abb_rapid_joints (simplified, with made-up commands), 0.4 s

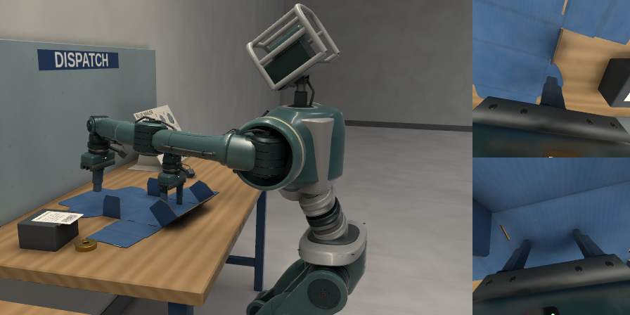R joints 72 16 -79 87 -108 94 -112, 471 -25 15, 1 0 -100, 0 100 0, 85. L joints 94 9 -98 37 -85 83 -151, 654 137 97, 11 0 -99, -1 100 0, 0. Torso joints 316. Base. Camera -275 1167 515, 38 -90 -23, -92 -40 2
T_ROB_R: MoveAbsJ [72.5,16.0,-79.1,86.5,-107.9,94.4,-111.7], v10, fine, tool0;
T_ROB_R: g_MoveTo 85.3;
T_ROB_L: MoveAbsJ [93.7,9.2,-98.0,37.4,-84.8,83.1,-151.2], v10, fine, tool0;
T_ROB_L: g_MoveTo 0.0;
Set_torso [316.2];
Set_base [0.0,0.0,0.0];

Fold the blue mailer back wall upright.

T_ROB_R: MoveAbsJ [71.3,16.2,-79.8,86.2,-108.4,92.9,-112.5], v20, fine, tool0;
T_ROB_L: MoveAbsJ [92.6,7.5,-98.0,34.0,-84.9,82.5,-153.8], v40, fine, tool0;
Set_torso [315.3];
